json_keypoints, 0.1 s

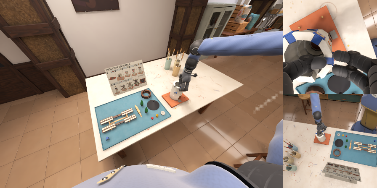R 734 -393 191, 0 0 -100, -99 10 0, 11, tips 0 -18 159, 15 15 160, -15 15 160. Base. Head -3 47. Camera 136 -11 784, 68 -3 -73, -5 -100 0
{"arm": {"points": [733.9, -393.7, 311.1, 749.6, -395.0, 191.1, 719.2, -391.9, 191.0], "thumb": [0.0, -17.9, 158.7], "index": [15.2, 15.2, 160.2], "middle": [-15.2, 15.2, 159.9]}, "base": [0.0, 0.0, 0.000], "head": [-0.048, 0.821]}

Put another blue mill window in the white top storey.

{"arm": {"points": [734.2, -393.9, 311.4, 750.7, -395.2, 191.4, 718.6, -391.9, 191.3], "thumb": [0.0, -19.4, 158.7], "index": [15.2, 16.7, 160.2], "middle": [-15.2, 16.8, 159.9]}, "head": [-0.045, 0.821]}
